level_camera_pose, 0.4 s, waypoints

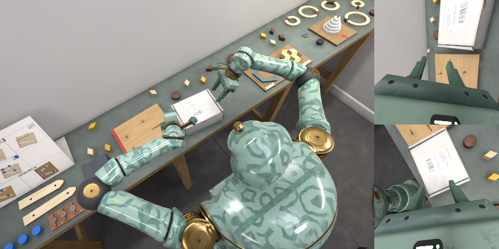R 68 781 605, -49 87 -12, -23 0 97, 60. L -132 763 479, -14 59 80, 10 81 -58, 50. Base. Camera 1829, -8 87 50, 100 9 0
R517695401451587488477500597060 L467691370486559580510581442050 B500500500

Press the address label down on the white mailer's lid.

R528690406452587487477501597065
